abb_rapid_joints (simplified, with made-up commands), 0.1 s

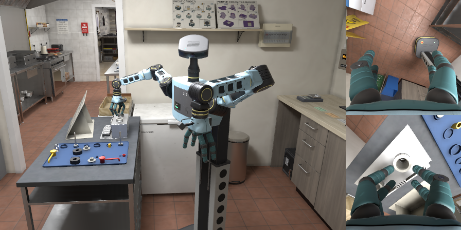R joints 59 111 -80 83 104 -71 -53, 258 -671 179, 2 -1 -100, 91 41 1, 36, tips 19 -26 131, 19 26 131, -19 26 131, -19 -26 131. L joints 20 129 -21 106 -54 84 -90, 345 478 367, 0 0 -100, 0 -100 0, 112, tips 19 66 131, 19 -66 131, -19 -66 131, -19 66 131. Torso joints 833. Base. Camera 912 1260 820, -48 -82 -31, -87 50 1
T_ROB_R: MoveAbsJ [58.6,111.3,-79.6,83.3,103.7,-71.2,-53.5], v10, fine, tool0;
T_ROB_R: g_MoveTo 35.8;
T_ROB_R: Set_thumb [18.6,-25.9,130.8];
T_ROB_R: Set_index [18.6,26.1,131.2];
T_ROB_R: Set_middle [-18.6,25.7,131.2];
T_ROB_R: Set_ring [-18.6,-26.0,131.2];
T_ROB_L: MoveAbsJ [19.6,128.6,-20.6,105.8,-54.3,83.9,-89.9], v10, fine, tool0;
T_ROB_L: g_MoveTo 111.7;
T_ROB_L: Set_thumb [18.6,66.1,131.0];
T_ROB_L: Set_index [18.6,-66.1,131.0];
T_ROB_L: Set_middle [-18.6,-66.1,131.0];
T_ROB_L: Set_ring [-18.6,66.1,131.0];
Set_torso [833.3];
Set_base [0.0,0.0,0.0];

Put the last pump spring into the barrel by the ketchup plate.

T_ROB_R: MoveAbsJ [57.5,114.8,-79.4,90.3,98.7,-66.0,-41.5], v300, fine, tool0;
T_ROB_R: g_MoveTo 35.6;
T_ROB_R: Set_thumb [18.6,-25.7,130.8];
T_ROB_R: Set_index [18.6,26.9,130.8];
T_ROB_R: Set_middle [-18.6,25.1,130.9];
T_ROB_R: Set_ring [-18.6,-25.7,131.4];
T_ROB_L: MoveAbsJ [19.6,128.6,-20.5,105.8,-54.2,84.0,-89.8], v10, fine, tool0;
Set_base [0.1,0.0,0.0];
